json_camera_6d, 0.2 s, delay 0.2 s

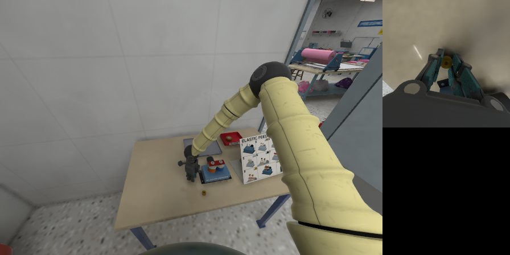R 3 326 842, 1 81 59, 42 -53 73, 22. Camera 785, 0 -81 -59
{"arm": {"position": [0.003, 0.326, 0.842], "rotation": [-0.907, -0.243, 0.345, 0.422, -0.533, 0.734], "gripper": 0.022}}

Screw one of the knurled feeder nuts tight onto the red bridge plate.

{"arm": {"position": [0.009, 0.286, 0.815], "rotation": [-0.999, -0.022, 0.037, 0.043, -0.588, 0.808], "gripper": 0.012}}
